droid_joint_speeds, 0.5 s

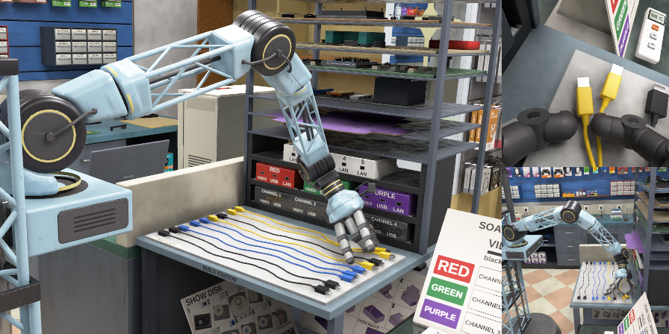R joints 14 67 20 78 101 -59 28, 876 -203 17, 12 -66 -75, -93 -34 16, 11, tips 0 -20 157, 30 124 158, 0 15 160, -30 124 157. Torso joints 630. Base. Camera -443 -998 579, 71 67 -23, 69 -72 3

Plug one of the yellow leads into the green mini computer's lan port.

[0.00, 0.00, 0.00, 0.00, 0.00, 0.00, 0.00, 1.00, 0.000, 0.000, 0.000, 0.000, -0.006, 0.004, 0.000, -0.007, -0.002, 0.000, -0.006, 0.005, 0.000, 0.000, 0.000, 0.000]
